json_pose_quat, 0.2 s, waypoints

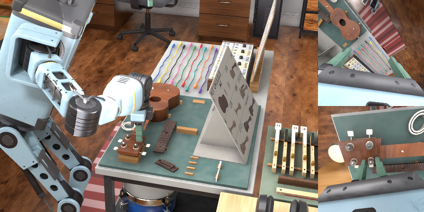R 380 -253 884, 0 0 -100, 6 100 0, 26. L 366 282 1210, 0 0 -100, -42 91 0, 110. Base. Camera 494 -1782 1878, -3 87 -49, 100 4 1
{"right": {"position": [0.380, -0.253, 0.884], "rotation": [0.001, 0.031, 1.000, 0.002], "gripper": 0.026}, "left": {"position": [0.366, 0.282, 1.210], "rotation": [0.001, -0.217, 0.976, 0.000], "gripper": 0.110}, "base": [0.000, 0.000, 0.000]}

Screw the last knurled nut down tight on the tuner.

{"right": {"position": [0.380, -0.254, 0.883], "rotation": [0.000, -0.225, 0.974, 0.002]}}
